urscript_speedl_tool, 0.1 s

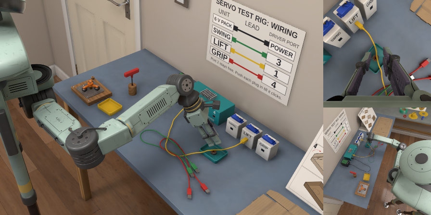R 188 925 1004, 51 86 -8, -18 1 -98, 28. Base. Camera 1013, 0 62 78, 100 0 0

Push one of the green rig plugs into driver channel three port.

speedl(in_tool([-0.086, 0.047, -0.050, -0.65, 0.12, 0.87]), a=5)
rq_move(195)
set_base([0.000, 0.000, 0.00])
